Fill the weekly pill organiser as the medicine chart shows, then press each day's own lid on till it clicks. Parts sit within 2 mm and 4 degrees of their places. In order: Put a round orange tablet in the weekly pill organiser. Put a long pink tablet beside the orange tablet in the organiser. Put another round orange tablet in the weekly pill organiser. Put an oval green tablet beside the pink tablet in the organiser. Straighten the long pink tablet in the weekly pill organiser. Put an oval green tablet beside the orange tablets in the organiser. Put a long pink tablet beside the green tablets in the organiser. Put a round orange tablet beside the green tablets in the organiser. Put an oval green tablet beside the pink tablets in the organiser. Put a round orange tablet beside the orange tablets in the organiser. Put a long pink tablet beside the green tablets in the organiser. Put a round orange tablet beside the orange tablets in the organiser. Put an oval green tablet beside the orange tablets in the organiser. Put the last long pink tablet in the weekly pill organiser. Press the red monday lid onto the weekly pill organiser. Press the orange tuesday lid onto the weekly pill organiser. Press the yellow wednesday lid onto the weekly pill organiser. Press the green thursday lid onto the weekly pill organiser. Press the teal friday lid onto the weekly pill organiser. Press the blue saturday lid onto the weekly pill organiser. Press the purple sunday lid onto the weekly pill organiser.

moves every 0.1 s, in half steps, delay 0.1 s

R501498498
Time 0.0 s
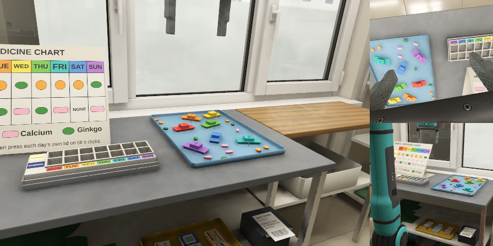C519 R505501393500600500413500451110

E500510
E501535
E502570
E502602
E503619
E503617
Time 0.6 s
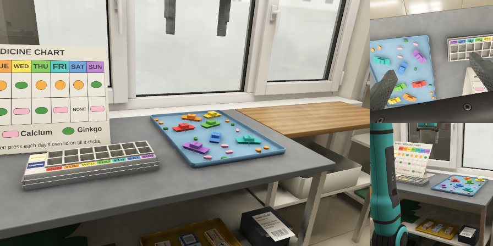C519 R505501393500600500413500451110

E502593
E501558
hold
hold
hold
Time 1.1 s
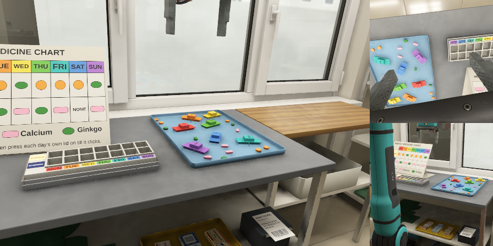C519 R505501393500600500413500451110

hold
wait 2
R495512520500494500460
R489530544500486500460
R476558583500470500460
R468580612500456500460
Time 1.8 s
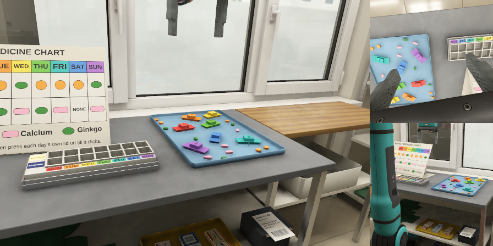C519 R504502395500600500414500449089

R462594633502440501460
R459602644502428501479
R458604646502418501500
R456604649501412501500
R457604648503408500500
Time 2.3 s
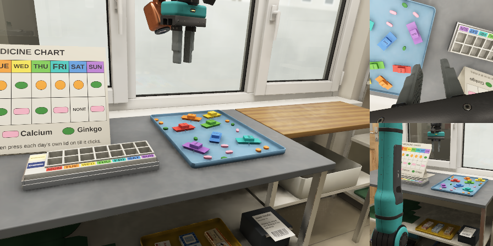C519 R497520419500600499440500420028

R457606648502408499500
R457606649502410499500
R457608649500412500500
R458608646500418502500
R459610640502426502500
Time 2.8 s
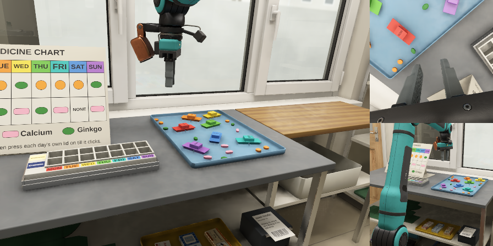C519 R488540448500600500496500400028

R465608622502440500500
R472604603502454500500
R481590572502470501500
R488574542
R495546519
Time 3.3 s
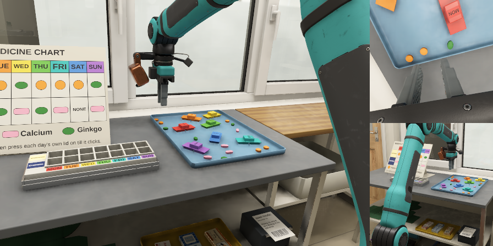C519 R482561472500600499536499407028

R498524506
hold
hold
hold
hold
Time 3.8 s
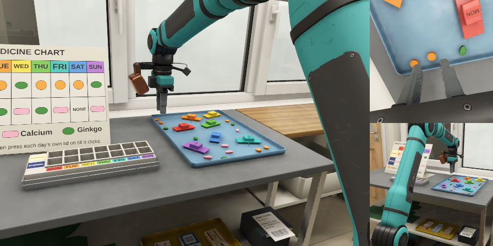C519 R481568474500600500538500408028

hold
hold
R499494497
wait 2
R501516498
R501536498
R502552496
R501554498
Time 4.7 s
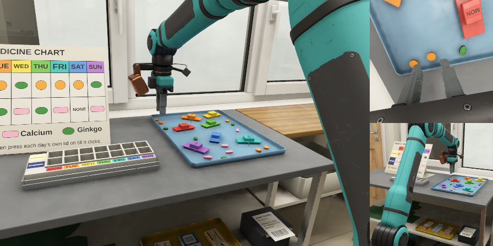C519 R481571474500600500538500408028

R501542498
R501530498
hold
R501504498500500500483
hold
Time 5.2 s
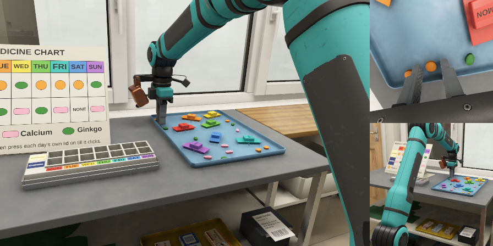C519 R481578474500600500538500408028

hold
hold
R501494498
R501474498
R503450493
R512426466
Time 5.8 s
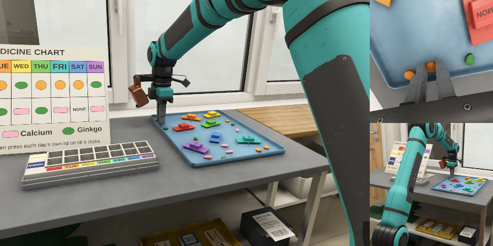C519 R481576474500600500538500408015

R522418431
R533432388
R535454358
R514478341
R485490338
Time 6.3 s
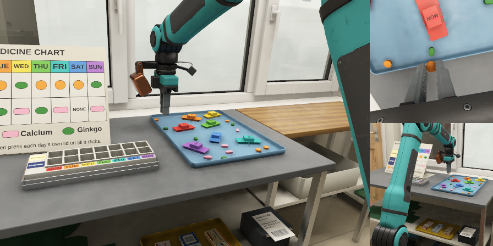C519 R486564455500600501538501408015

R448496344
R420498352
R397498362
R384498372
R374496381
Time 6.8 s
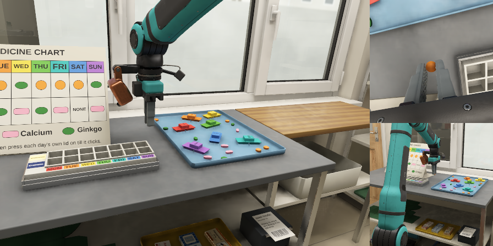C519 R471564426500600501538500408015

R367498387
R364498390
R363498392
R366498395
R371500399
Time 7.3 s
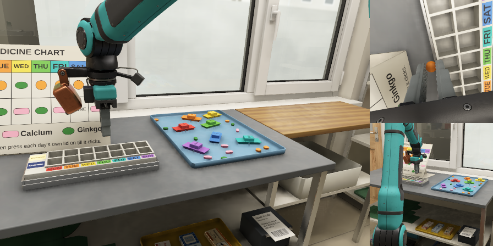C519 R446564405500600500538500408015

R385506412
R403512425
R431520448
R455524466
R477518482
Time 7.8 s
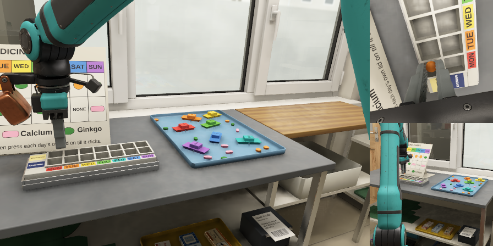C519 R428567391500600500538500408015

R490510492
hold
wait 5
R504496502
hold
hold
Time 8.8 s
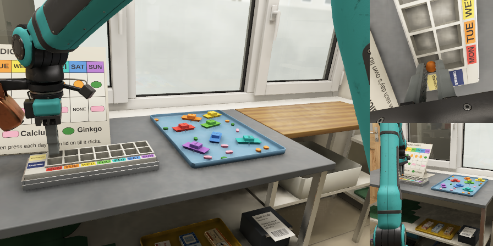C519 R427569391500600500538500408015

R503502503
R501508503
R501510503
R501506503500500500510
R502500501500500500506
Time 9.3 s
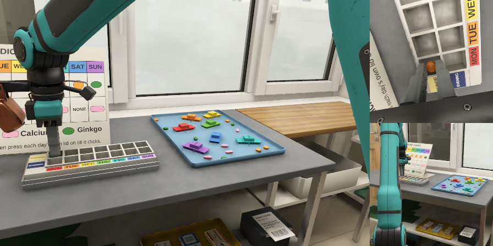C519 R427570391500600500538500408015

hold
hold
R504494500
R518484503
R540472508
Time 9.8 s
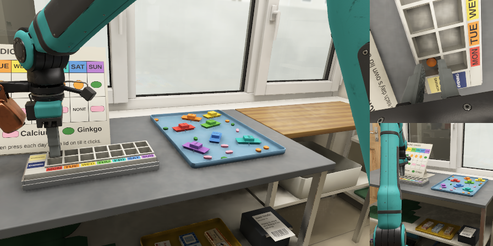C519 R427570391500600500538500408021

R580470516500506500500
R616474522500510500497
R648484528500518500500
R664490532500522500500
R671494534500526500500
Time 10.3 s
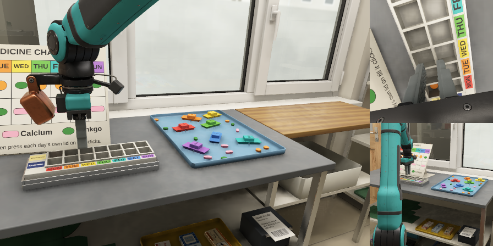C519 R448566396500600500531500405018

R672498535500528500500
R673498536501528498500
R675498536500530498500
R675498535500530498500
R675498534502530498500
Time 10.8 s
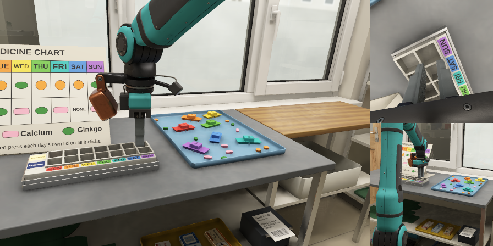C519 R481566403499600499513499401018

R673498534502528498500
R668500533502526498500
R651506530500520498500
R630518526500516498500
R594528519500510498500
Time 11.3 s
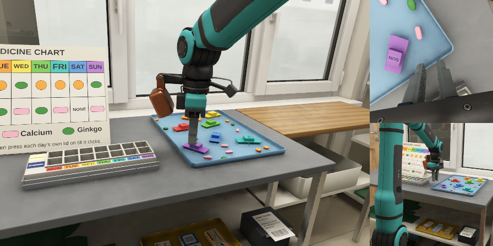C519 R511567409499600500497500400018

R562536512
R532530506
hold
hold
hold
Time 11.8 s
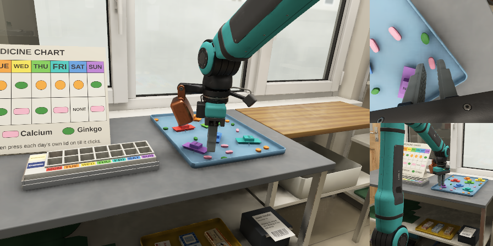C519 R519572411500600500494500400018

hold
hold
hold
hold
R498498498
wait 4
R500508498
R498520500
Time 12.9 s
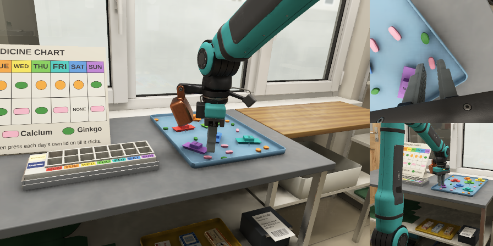C519 R519572411500600500494500400018

R498528500
R498528500
R500524498
R500518498
R500512498
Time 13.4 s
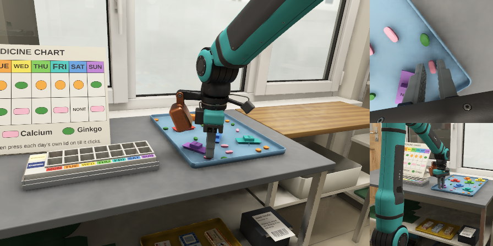C519 R519577411500600500494500400018

R500506498500500500490
hold
hold
hold
R500494498
R500472498500498500500
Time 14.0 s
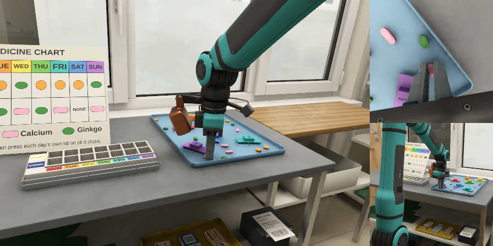C519 R519579411500600500494500400009

R494446496500496500500
R461422486500492500500
R419416474500486500500
R374434459502482500500
R347460450500476500500
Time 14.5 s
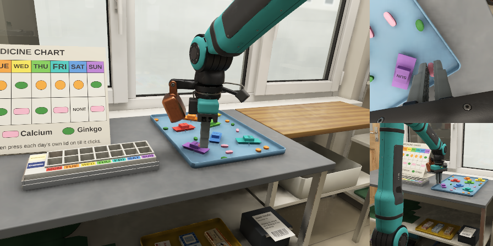C519 R509566408500600500500500400009

R330482446500472502500
R324494444500470502500
R321496444500470502500
R321498442500468502500
R321498442500470502500
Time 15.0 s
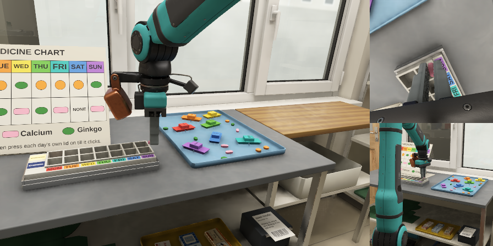C519 R476564398500600501519500402009

R322500441500470502500
R325500442500474502500
R331502444499478502500
R348508451499484502500
R372516459499488502500
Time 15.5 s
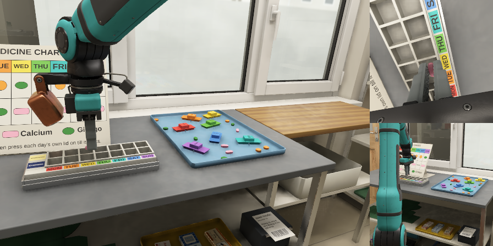C519 R443565387500600501535501406009

R411528470
R446532483
R475528492
hold
hold
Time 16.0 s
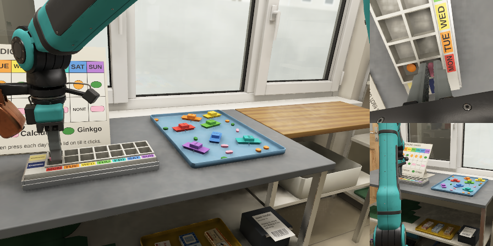C519 R431570383500600500538500408009

hold
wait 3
R504496502
hold
hold
hold
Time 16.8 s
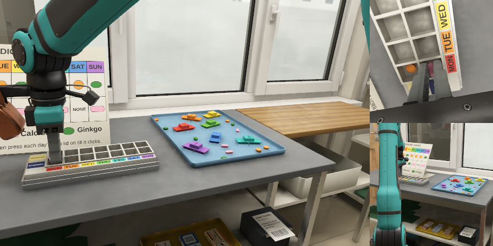C519 R431570383500600500538500408009

R503498499
hold
hold
R503496499500500500506
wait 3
R511490505500500500513
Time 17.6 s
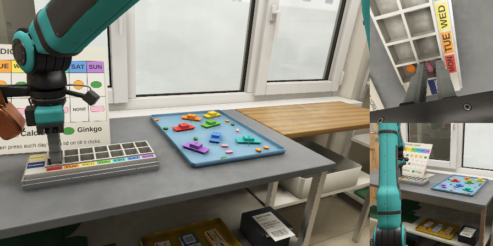C519 R431570383500600500538500408015

R525478513
R555472529
R590472550
R623480568
R642488581
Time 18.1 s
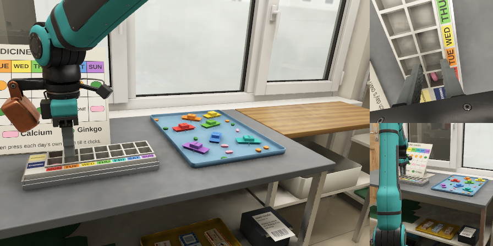C519 R442566390500600500538500408028

R652494587
R652496593
R645498605
R633498618
R613496635
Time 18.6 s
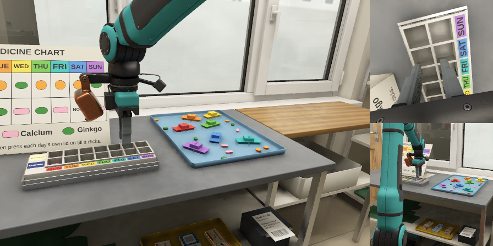C519 R470566408499600500538500408028

R591498650
R565496663
R542500671
R518498676
R498498677
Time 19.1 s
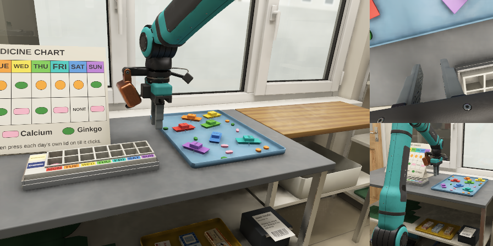C519 R482566435499600500538500408028

R483498677
R477500675
R476506663
R479514645
R483524614
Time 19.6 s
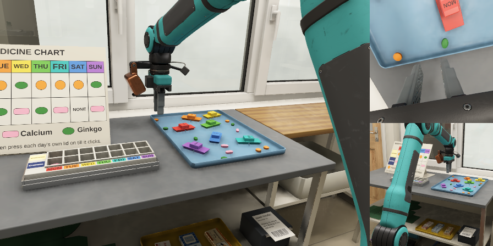C519 R479567472500600500538500408028

R487532579
R494532547
R495522522
hold
hold
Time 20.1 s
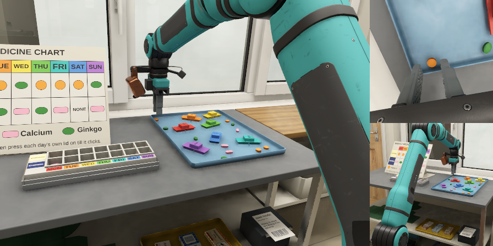C519 R477572482500600500538500408028

hold
R501498498
hold
hold
R500498496
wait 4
R500516500
R501532498
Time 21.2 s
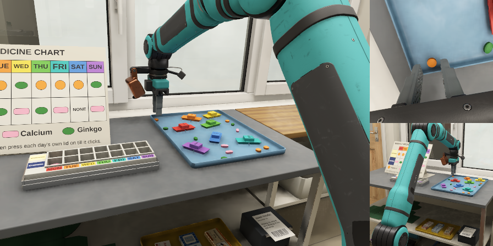C519 R477572482500600500538500408028

R501538498
R501530498
hold
R501506498500500500483
hold
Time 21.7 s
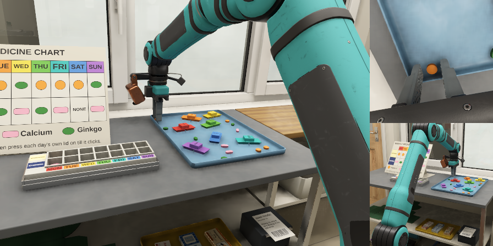C519 R477578482500600500538500408024

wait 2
R500494500
R501474498
R503448493
R520424463
R541416428
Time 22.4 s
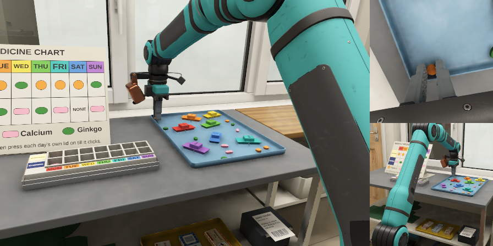C519 R477575482500600500538500408015

R562432392
R576454365
R566480346
R546492333
R503496330
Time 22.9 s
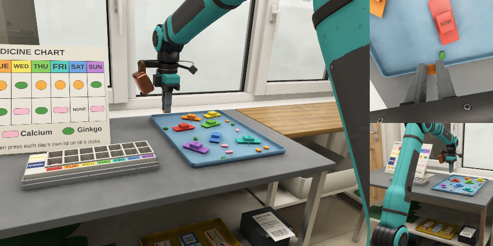C519 R488565460499600501538501408015

R465498334
R426498344
R400498355
R380498366
R367498376
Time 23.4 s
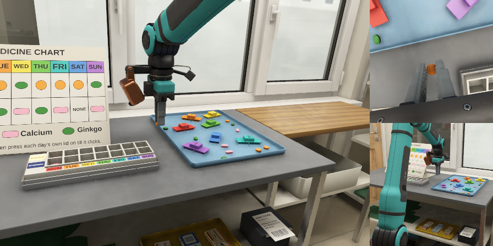C519 R479565429500600501538501408015

R360496384
R356498388
R359498392
R363502396
R378506408
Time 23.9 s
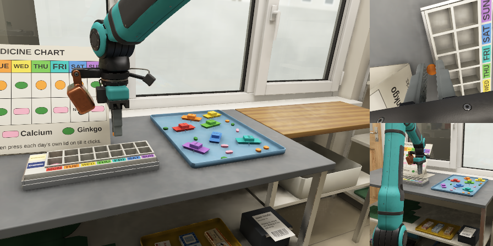C519 R455565409501600501538500408015

R396514422
R427524446
R457532469
R480526485
hold
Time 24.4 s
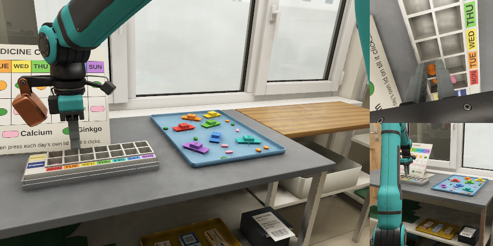C519 R436569395500600500538500408015

hold
hold
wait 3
R504496502
hold
hold
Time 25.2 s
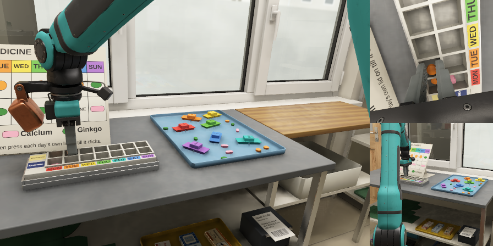C519 R435570395500600500538500408015

hold
R504498502
hold
R504498502500500500510
R502498501500500500506
hold
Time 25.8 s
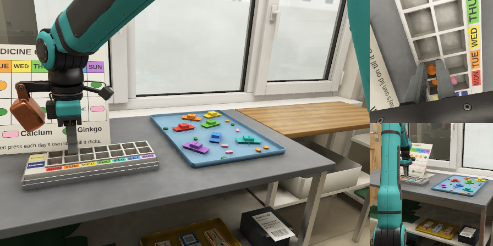C519 R435570395500600500538500408025

hold
R504494500
R520482508
R542470519
R582468543
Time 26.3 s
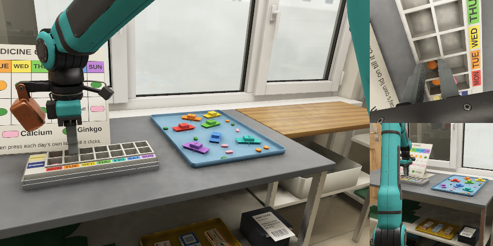C519 R436570396500600500538500408021

R617474563
R646486580500504500500
R657492591500510500500
R657496603500516500500
R645496618500522500500
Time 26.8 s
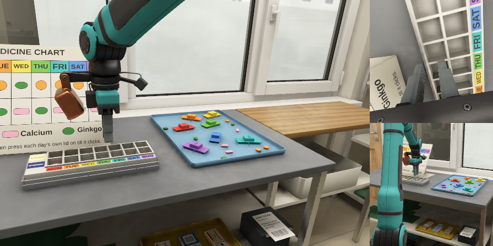C519 R460566409499600500536500407021

R626498636501528498500
R607498652501532498500
R584500667501532498500
R562502672500530498500
R546508665502526498500
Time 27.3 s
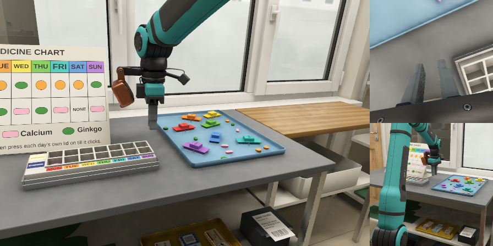C519 R481566436499600499518499402021

R533516645502522498500
R523528608
R515536572502508500500
R507532537502504500500
hold
